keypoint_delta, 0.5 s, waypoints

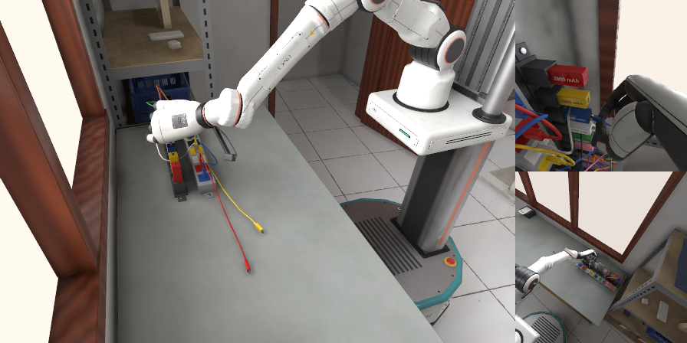R -263 532 874, -35 57 74, -93 -8 -37, 0, tips 25 55 154, 26 77 156, 9 64 89, -14 61 80, -31 59 72. Base. Camera 651, 0 61 80, 100 0 0

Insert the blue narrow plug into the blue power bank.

R506524481491441530491441529t505522489i506477484m500500501r499500499l501500501 B500500500
